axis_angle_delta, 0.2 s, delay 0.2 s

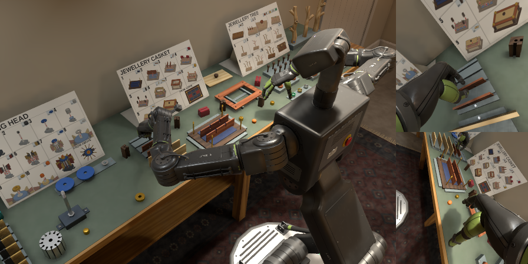R 371 -284 127, 1 0 -100, 65 76 1, 96, tips 15 -12 123, 21 106 124, 4 106 125, -13 107 122, -28 104 102. L 602 267 55, 0 -1 -100, -100 -6 0, 6, tips 15 -31 124, 16 -61 125, 6 -44 75, -10 -40 66, -21 -39 60. Base. Camera -391 886 1125, 56 -50 -67, -67 -74 -1

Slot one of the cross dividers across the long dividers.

right rotation: -0.66 -0.75 0.08 0.1; thumb: 0.0 0.0 0.0; index: 0.0 0.0 0.0; middle: 0.0 0.0 0.0; ring: 0.0 0.0 0.0; little: 0.0 0.0 0.0
left position: 0.0 0.0 -1.5; rotation: -0.52 -0.85 0.02 0.1; gripper: 0.0; thumb: 0.0 -0.5 0.0; index: 0.0 0.8 0.0; middle: 0.0 0.0 0.0; ring: 0.0 0.0 0.0; little: 0.1 0.0 0.0
base: 0.0 0.0 0.0
